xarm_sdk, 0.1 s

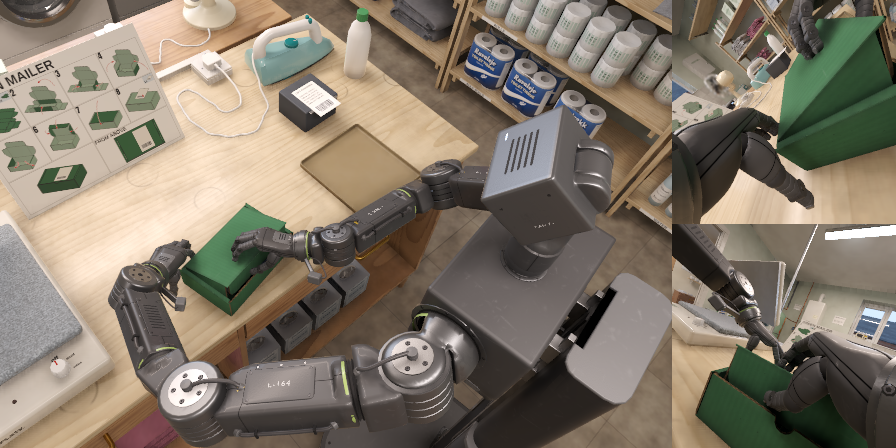R 495 143 954, 39 57 -73, 76 24 60, 36, tips 14 14 104, 18 61 105, 3 64 106, -10 64 103, -24 60 91. L 598 230 902, 9 -19 -98, -42 88 -21, 81, tips 13 11 103, 18 -78 106, 3 -90 105, -10 -90 102, -24 -87 86. Base. Camera 49 502 1945, 31 -47 -83, -76 -65 9
right.set_servo_cartesian([494.5, 142.9, 953.9, 140.6, -19.7, 123.1])
right.set_gripper_position(380)
right.move_thumb(14.2, 13.9, 104.3)
right.move_index(17.7, 60.8, 104.9)
right.move_middle(3.0, 64.3, 105.5)
right.move_ring(-10.3, 64.1, 102.5)
right.move_little(-23.5, 60.3, 91.4)
left.set_servo_cartesian([597.9, 230.2, 901.9, -167.9, 0.0, -154.7])
left.set_gripper_position(850)
left.move_thumb(12.7, 10.9, 103.1)
left.move_index(17.7, -78.1, 106.4)
left.move_middle(3.1, -89.5, 105.0)
left.move_ring(-10.2, -89.8, 102.4)
left.move_little(-23.9, -87.4, 86.0)
base.move(0.0, 0.0, 0.0)

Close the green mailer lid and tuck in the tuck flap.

right.set_servo_cartesian([494.2, 141.8, 951.8, 140.7, -19.8, 123.0])
right.set_gripper_position(220)
right.move_thumb(12.7, 20.6, 103.4)
right.move_index(17.7, 59.0, 104.7)
right.move_middle(3.1, 60.6, 104.8)
right.move_ring(-10.3, 61.4, 102.2)
right.move_little(-23.5, 58.2, 91.4)
left.set_servo_cartesian([598.3, 230.3, 901.7, -167.9, 0.0, -154.7])
left.move_thumb(12.9, 10.2, 103.1)
left.move_index(17.7, -88.1, 104.4)
left.move_middle(3.1, -89.6, 105.0)
left.move_ring(-10.2, -90.0, 102.3)
left.move_little(-23.9, -87.6, 86.0)
